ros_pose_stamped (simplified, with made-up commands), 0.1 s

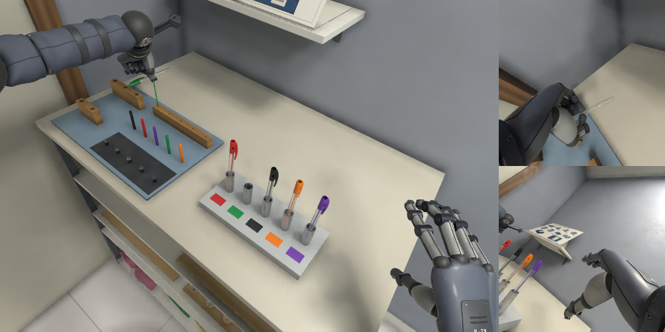R 543 -254 180, 68 60 -42, 31 29 91, 96, tips 15 -12 123, 21 106 124, 4 106 125, -13 107 122, -28 104 102. L 674 495 75, 17 -5 -98, -21 -98 1, 0, tips 18 -36 106, 19 -54 108, 7 -44 64, -10 -42 58, -21 -41 52. Base. Camera 214 -182 553, 58 38 -72, 61 -79 8
right_pose: {position: {x: 0.5427, y: -0.2540, z: 0.1801}, orientation: {x: 0.343, y: 0.771, z: 0.490, w: 0.222}}
right_gripper: {position: 0.0960}
right_thumb: {thumb_x: 0.0150, thumb_y: -0.0121, thumb_z: 0.1231}
right_index: {index_x: 0.0211, index_y: 0.1057, index_z: 0.1242}
right_middle: {middle_x: 0.0040, middle_y: 0.1064, middle_z: 0.1253}
right_ring: {ring_x: -0.0125, ring_y: 0.1067, ring_z: 0.1216}
right_little: {little_x: -0.0282, little_y: 0.1044, little_z: 0.1022}
left_pose: {position: {x: 0.6735, y: 0.4947, z: 0.0748}, orientation: {x: 0.990, y: -0.106, z: 0.090, w: 0.015}}
left_gripper: {position: 0.0000}
left_thumb: {thumb_x: 0.0182, thumb_y: -0.0359, thumb_z: 0.1061}
left_index: {index_x: 0.0191, index_y: -0.0539, index_z: 0.1083}
left_middle: {middle_x: 0.0068, middle_y: -0.0444, middle_z: 0.0642}
left_ring: {ring_x: -0.0104, ring_y: -0.0419, ring_z: 0.0578}
left_little: {little_x: -0.0214, little_y: -0.0410, little_z: 0.0524}
base: {forward: 0.0000, left: 0.0000, turn_left: 0.000}

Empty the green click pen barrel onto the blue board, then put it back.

right_pose: {position: {x: 0.5421, y: -0.2536, z: 0.1804}, orientation: {x: 0.342, y: 0.771, z: 0.490, w: 0.222}}
right_thumb: {thumb_x: 0.0149, thumb_y: -0.0120, thumb_z: 0.1231}
right_index: {index_x: 0.0211, index_y: 0.1056, index_z: 0.1243}
right_middle: {middle_x: 0.0039, middle_y: 0.1063, middle_z: 0.1253}
right_ring: {ring_x: -0.0126, ring_y: 0.1067, ring_z: 0.1216}
right_little: {little_x: -0.0282, little_y: 0.1043, little_z: 0.1022}
left_pose: {position: {x: 0.6723, y: 0.4966, z: 0.0742}, orientation: {x: 0.981, y: -0.100, z: 0.162, w: 0.027}}
left_gripper: {position: 0.0005}
left_thumb: {thumb_x: 0.0183, thumb_y: -0.0390, thumb_z: 0.1049}
left_index: {index_x: 0.0191, index_y: -0.0507, index_z: 0.1065}
left_middle: {middle_x: 0.0068, middle_y: -0.0444, middle_z: 0.0643}
left_ring: {ring_x: -0.0107, ring_y: -0.0422, ring_z: 0.0574}
left_little: {little_x: -0.0208, little_y: -0.0409, little_z: 0.0524}
base: {forward: 0.0002, left: 0.0000, turn_left: 0.000}
